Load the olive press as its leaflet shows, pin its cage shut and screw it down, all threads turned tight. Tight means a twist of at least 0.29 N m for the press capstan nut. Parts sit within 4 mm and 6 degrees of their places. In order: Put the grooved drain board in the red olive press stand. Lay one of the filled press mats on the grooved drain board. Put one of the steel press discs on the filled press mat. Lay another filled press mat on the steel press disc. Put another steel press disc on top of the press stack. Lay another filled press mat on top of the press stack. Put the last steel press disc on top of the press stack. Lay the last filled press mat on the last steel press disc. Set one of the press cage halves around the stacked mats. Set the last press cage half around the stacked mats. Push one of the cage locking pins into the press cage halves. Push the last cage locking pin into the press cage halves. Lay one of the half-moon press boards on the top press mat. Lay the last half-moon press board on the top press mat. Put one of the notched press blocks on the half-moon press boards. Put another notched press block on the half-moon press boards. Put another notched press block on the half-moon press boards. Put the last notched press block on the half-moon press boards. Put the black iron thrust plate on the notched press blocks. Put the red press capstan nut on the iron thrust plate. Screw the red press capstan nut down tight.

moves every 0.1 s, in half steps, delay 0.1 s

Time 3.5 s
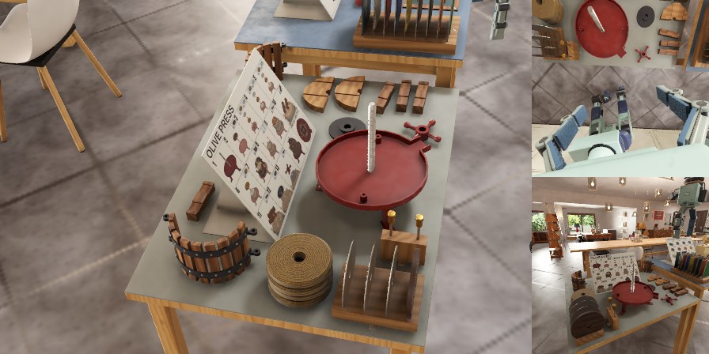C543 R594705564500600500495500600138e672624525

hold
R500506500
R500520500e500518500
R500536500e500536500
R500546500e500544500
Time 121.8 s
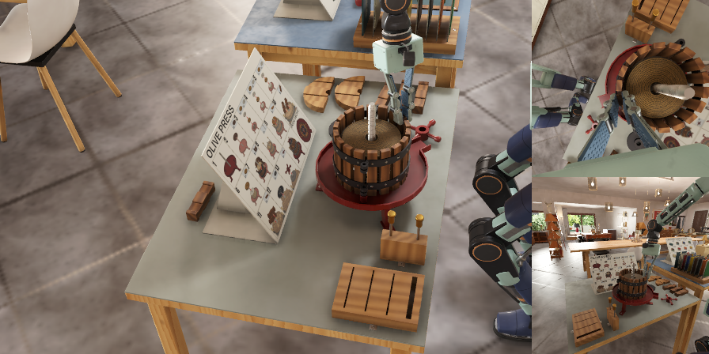C543 R554763563508597477409497458010e619644592

R500500500500500500521
hold
hold
hold
hold
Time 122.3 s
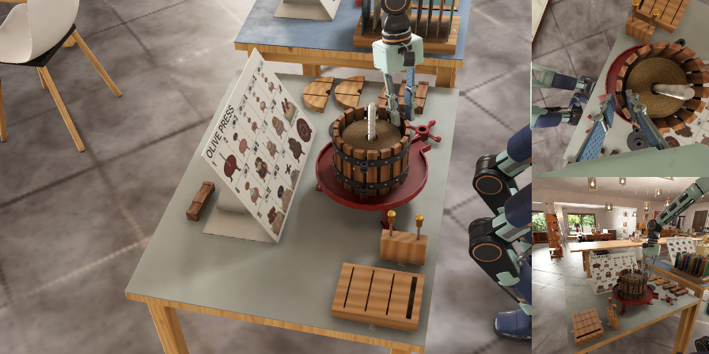C543 R554763563508597477409497458032e619644592

hold
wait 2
R500480500
R500460497
R507454485501504502500
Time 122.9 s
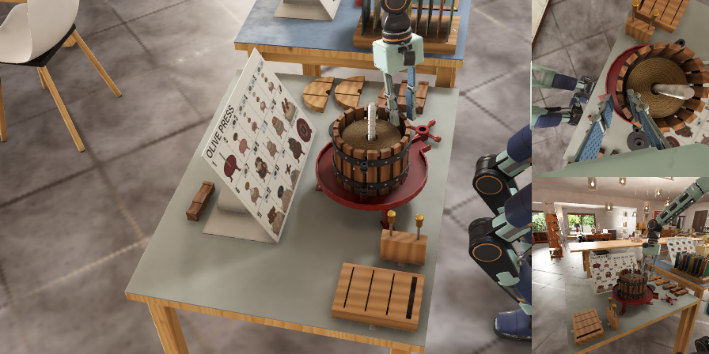C543 R554761563508597477409497458032e621643593

R514462468503510500503
R523474435507520500500
R525482402510528500500
R516490384513536501500
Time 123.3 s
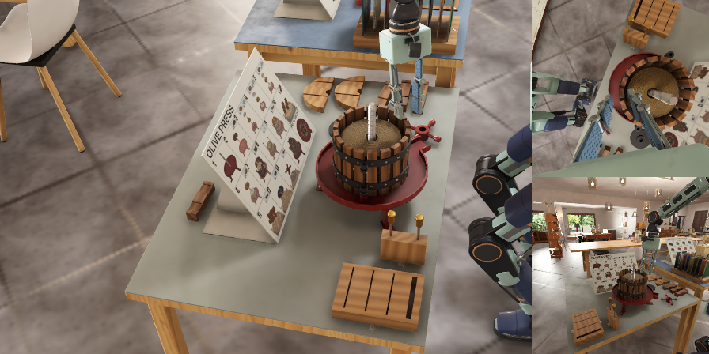C543 R558753553505598480405498468035e628641589

R501496375514540502500
R483508375514542500500
R469516378513542498500
R449530389512540499500e441556405
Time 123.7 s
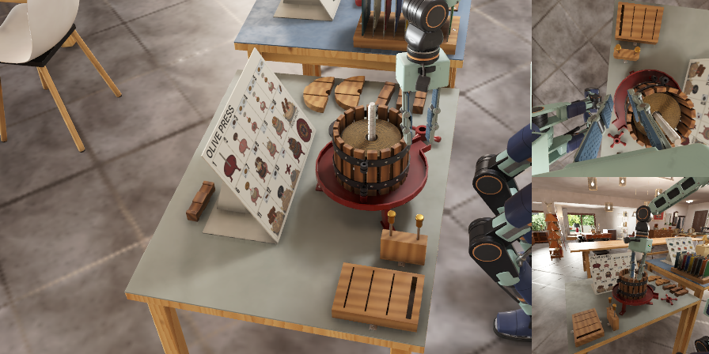C543 R557753526500600490400500497035e621646575

R439542401512538499500
R439560420509530499500
R447572445504522499500
R465566471501514502500
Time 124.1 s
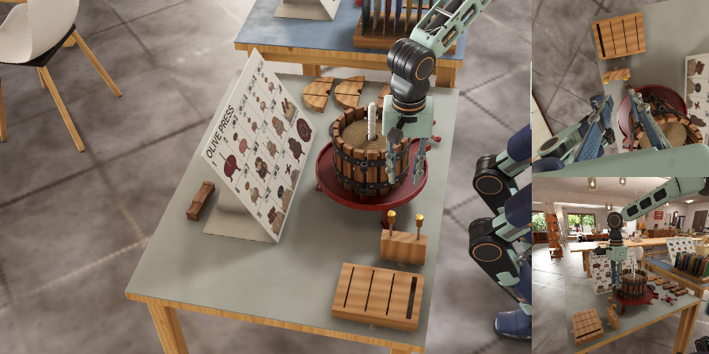C543 R545764506501600500402501522035e607663556

R483550490
R493524500498502501500
R497508502
hold
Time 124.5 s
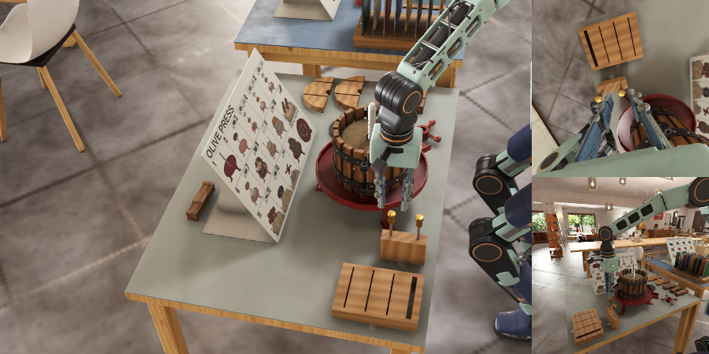C543 R542773504501600500404501526035e605667554

hold
hold
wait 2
R498500501
hold
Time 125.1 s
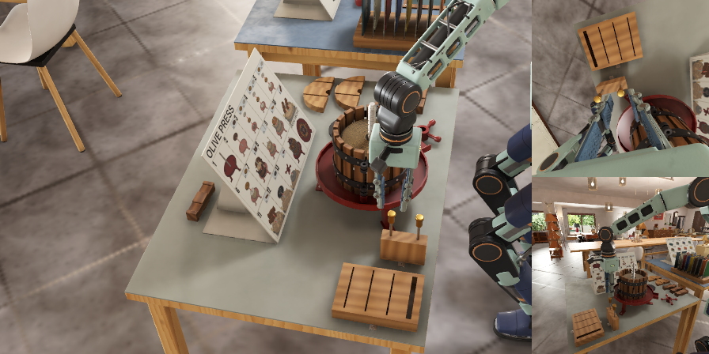C543 R542773504501600500404501526035e605667554

hold
hold
R501522502
R500546503
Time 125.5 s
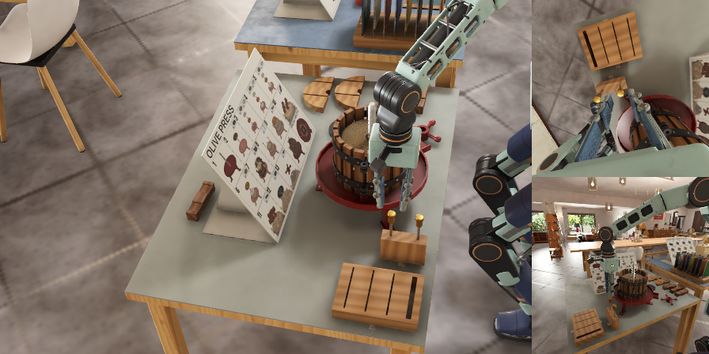C543 R542774504500600500404500526035e604668554

R498554501
R500542500
R502524499
hold
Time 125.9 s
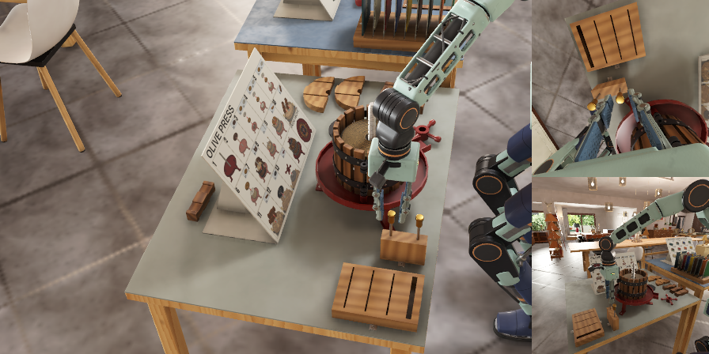C543 R542784504501600500404501526035e602671552

R500500500
R500500500500500500465
hold
hold
hold
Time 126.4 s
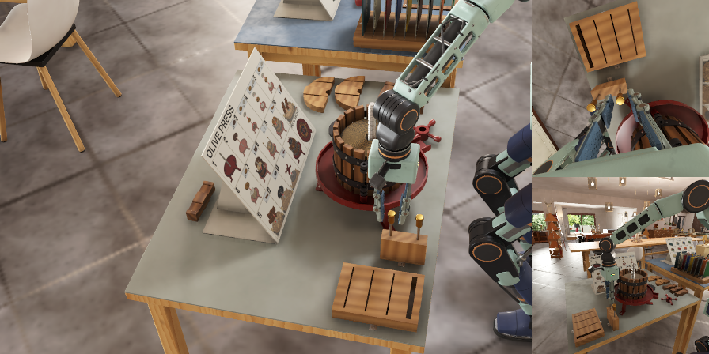C543 R542784504501600500404501526023e602671552

hold
hold
hold
hold
R500474500
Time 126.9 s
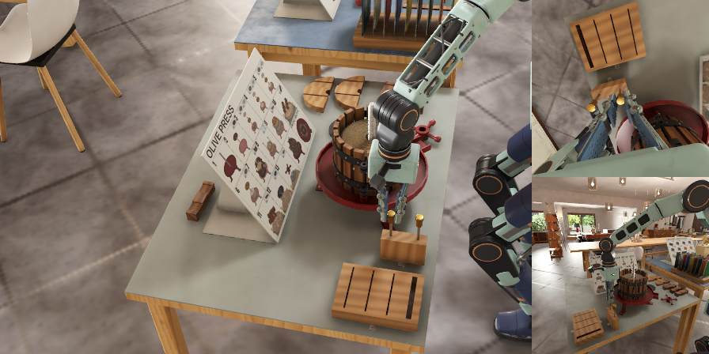C543 R542784504501600500404501526016e602671552

R501448502
R501424502
R501414502
R505402507
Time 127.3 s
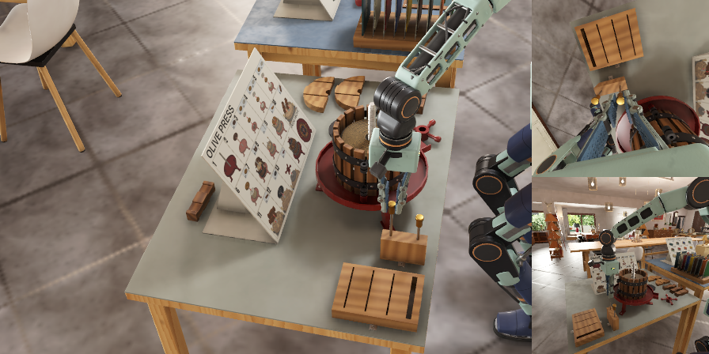C543 R541772504500600500404500526016e605665555

R509398513
R520392532e540452533
R529390553e550444543
R536396570
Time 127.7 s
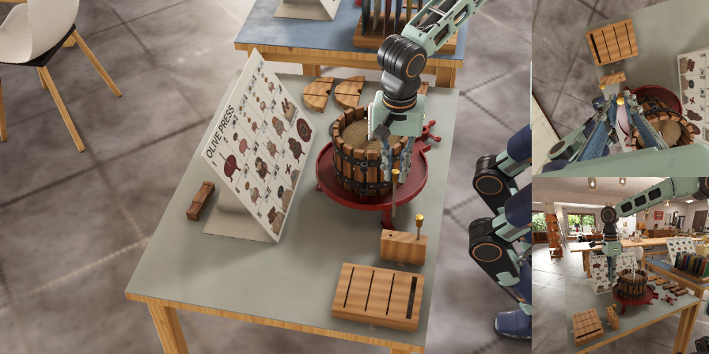C543 R545749509500600500404500526016e614655563

R534404584
R530416596
R524426605
R516438613
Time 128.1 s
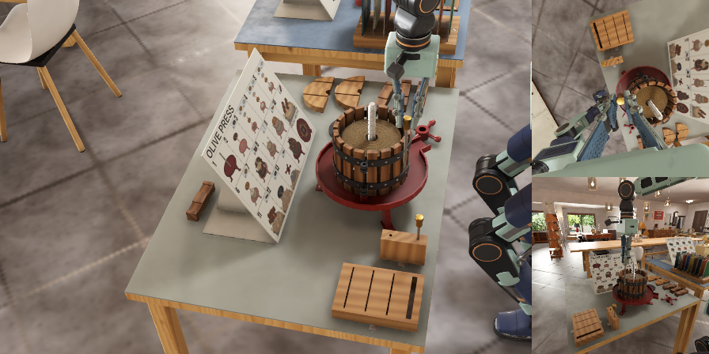C543 R551729528500600499403500526016e626644577

R506450620
R493468627
R481484630
R466504626
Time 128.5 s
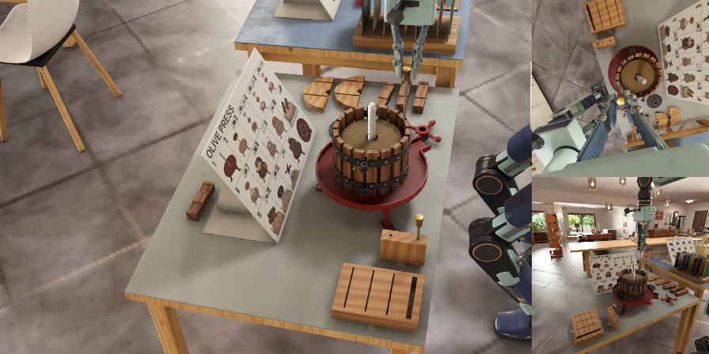C543 R552719554500600499403500526016e633639588

R458520617
R459534592
R469540563
R483544529
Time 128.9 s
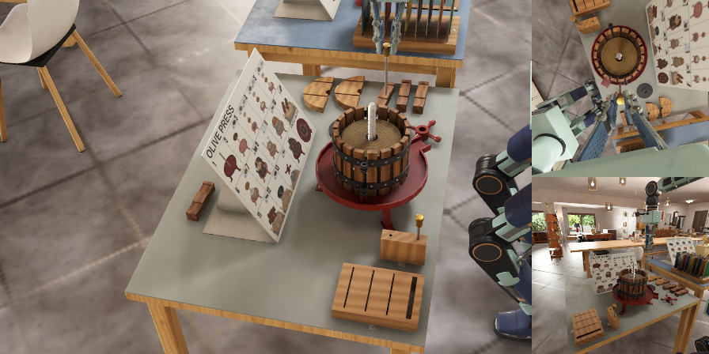C543 R543724577501600499404501526016e628641591

R494542509
R500526500
hold
hold
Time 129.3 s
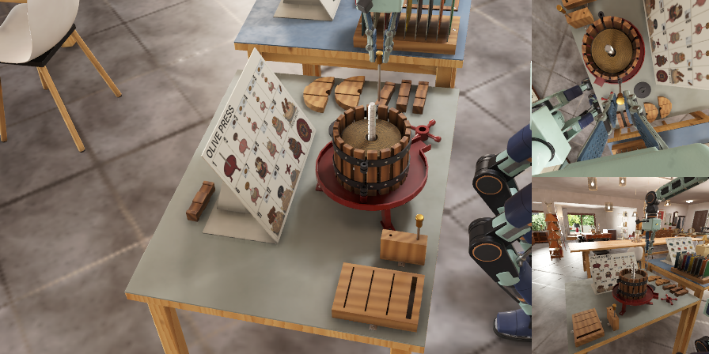C543 R542731579500600500404500526016e627641590

hold
hold
R499508498
R500518497
R500524497
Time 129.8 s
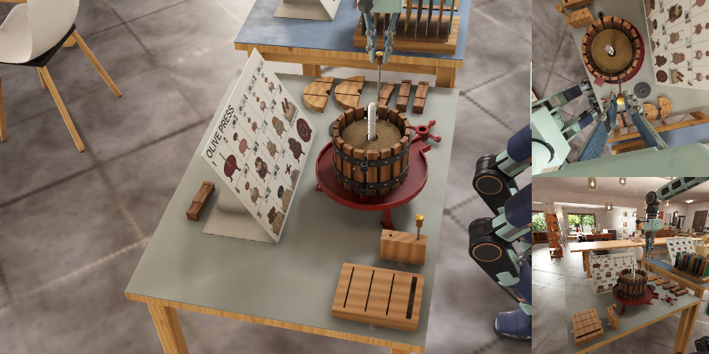C543 R542732579500600500404500526016e626641590

R499524498
R500524500
R500526500
R500534500e495504489
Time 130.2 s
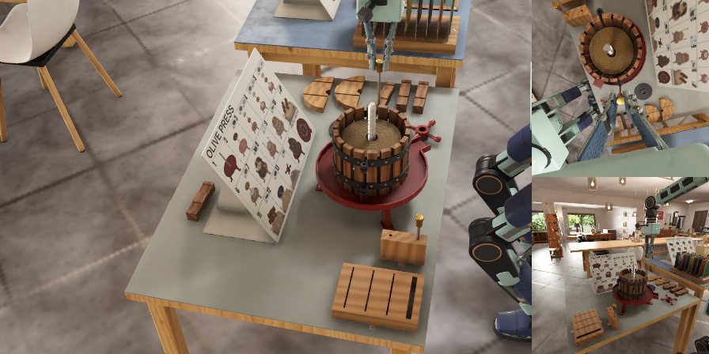C543 R542738579500600500404500526016e625642590

R500542500
R500548500
R500550500
R500544500
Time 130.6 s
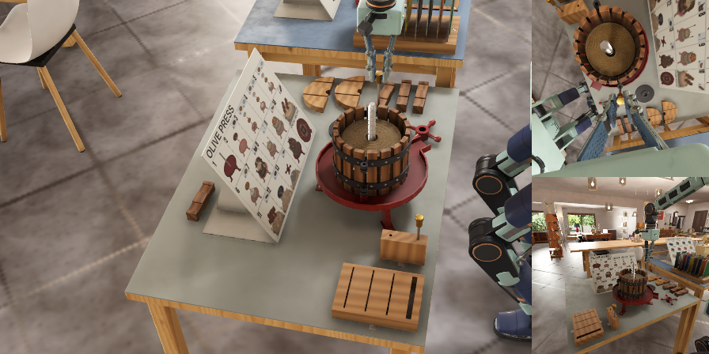C543 R542747579501600500404501526016e622643588

R500534500
R500530500
R500530500
R500530500
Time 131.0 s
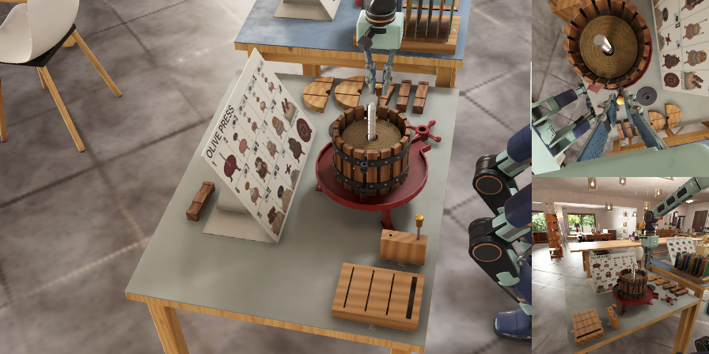C543 R542755579500600500404500526016e619645587

R500528500
R500524500
R500520500
R500512500
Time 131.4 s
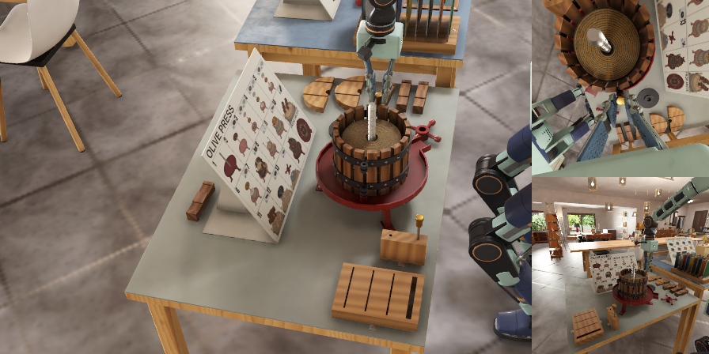C543 R542761579500600500404500526016e617646586

hold
hold
R500500500500500500518
hold
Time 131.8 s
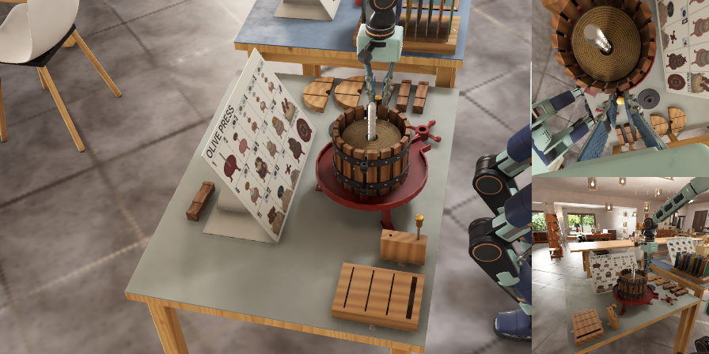C543 R542762579500600500404500526016e617646586

hold
hold
hold
hold
R500478500
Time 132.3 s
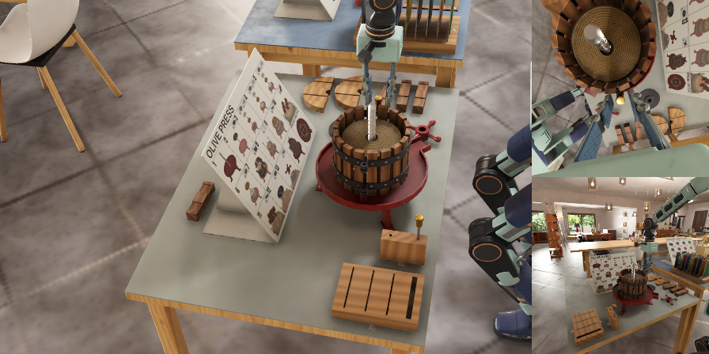C543 R542762579500600500404500526034e616646586

R502458496
R515450482
R529456465
R545460435
